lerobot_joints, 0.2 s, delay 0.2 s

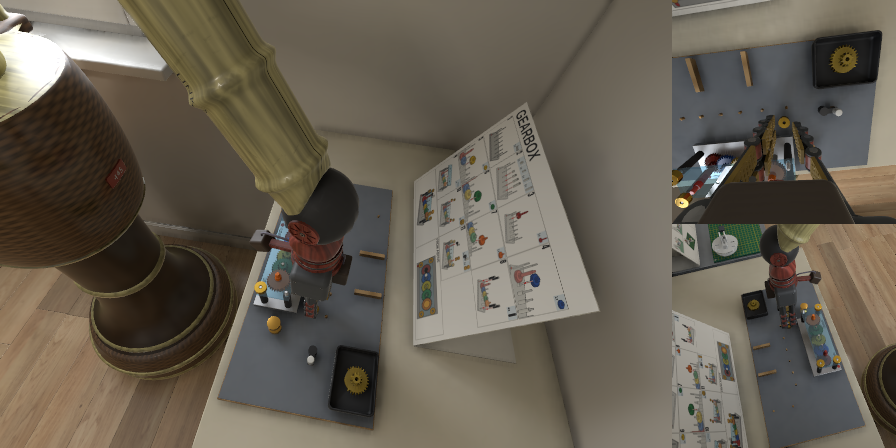R joints 19 42 34 70 0 35 -11, 640 -211 65, -1 1 -100, -15 -99 0, 28. Torso joints 351. Base. Camera 661 -419 606, 0 57 -82, 99 8 6
{"j1.pos": 19.2, "j2.pos": 41.8, "j3.pos": 33.7, "j4.pos": 70.2, "j5.pos": 0.2, "j6.pos": 34.8, "j7.pos": -11.0, "grip.pos": 21, "t1.pos": 351.3, "forward.pos": 0.0, "left.pos": 0.0, "turn_left.pos": 0.0}

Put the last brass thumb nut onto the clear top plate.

{"j1.pos": 19.3, "j2.pos": 42.8, "j3.pos": 34.1, "j4.pos": 69.8, "j5.pos": 0.5, "j6.pos": 33.4, "j7.pos": -11.4, "grip.pos": 21, "t1.pos": 351.4, "forward.pos": -0.1, "left.pos": 0.0, "turn_left.pos": 0.0}
